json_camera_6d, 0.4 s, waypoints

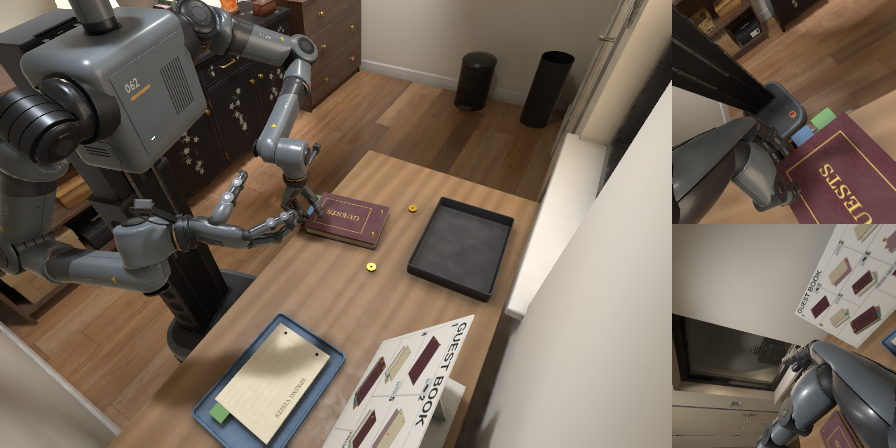R -125 -47 663, 64 -70 32, 76 64 -13, 96, tips 17 -13 122, 29 106 123, 6 107 125, -18 107 121. L -69 -25 1068, 55 71 45, 75 -18 -63, 38, tips 17 -20 123, 26 -74 124, 6 -74 125, -13 -40 67. Camera 812, -5 -68 -73
{"right": {"position": [-0.125, -0.047, 0.663], "rotation": [0.113, -0.323, -0.940, 0.760, 0.637, -0.128], "gripper": 0.096, "thumb": [0.017, -0.013, 0.122], "index": [0.029, 0.106, 0.123], "middle": [0.006, 0.107, 0.125], "ring": [-0.018, 0.107, 0.121]}, "left": {"position": [-0.069, -0.025, 1.068], "rotation": [0.366, -0.684, 0.631, 0.753, -0.181, -0.633], "gripper": 0.038, "thumb": [0.017, -0.020, 0.123], "index": [0.026, -0.074, 0.124], "middle": [0.006, -0.074, 0.125], "ring": [-0.013, -0.040, 0.067]}}

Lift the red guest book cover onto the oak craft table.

{"right": {"position": [-0.124, -0.047, 0.663], "rotation": [0.113, -0.323, -0.940, 0.760, 0.637, -0.128], "gripper": 0.096, "thumb": [0.017, -0.013, 0.122], "index": [0.029, 0.106, 0.124], "middle": [0.006, 0.107, 0.125], "ring": [-0.018, 0.107, 0.121]}, "left": {"position": [-0.073, -0.036, 1.059], "rotation": [0.363, -0.686, 0.631, 0.555, -0.385, -0.737], "gripper": 0.036, "thumb": [0.017, -0.020, 0.123], "index": [0.026, -0.073, 0.124], "middle": [0.006, -0.072, 0.125], "ring": [-0.013, -0.040, 0.067]}}
